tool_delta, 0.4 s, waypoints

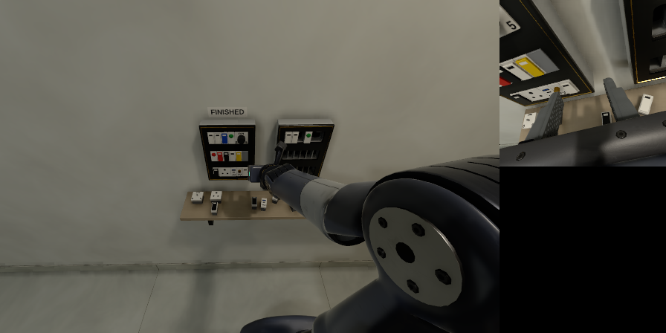R 33 440 514, -20 53 82, 98 14 15, 53. Base. Camera 1459, 0 64 77, 100 0 0

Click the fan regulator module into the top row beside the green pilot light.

R445386564494450502500 B500500500
